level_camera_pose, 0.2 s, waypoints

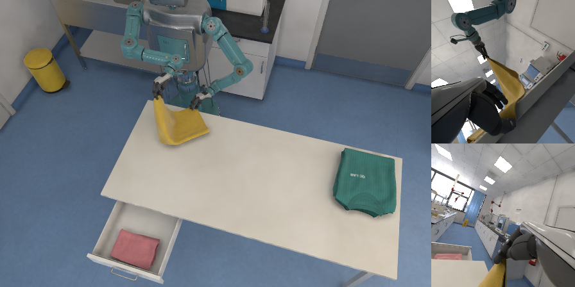R -350 1531 1235, -15 70 -69, -68 -58 -44, 0, tips 1 57 119, 19 31 117, 11 59 128. L -198 1853 1398, -52 58 -63, 37 82 45, 32, tips 15 -23 124, 21 -70 125, 4 -71 125. Base. Camera 2678, -3 85 52, 100 3 0
R412883559485570431432442456000t500500500i500500500m500500500 L450963600448558437537582545032t500500500i500500500m500500500 B500500500

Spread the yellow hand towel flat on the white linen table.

Rt518524487i499497498m494480490 L449961598448558437537582545025t500497500i500503500m500503500
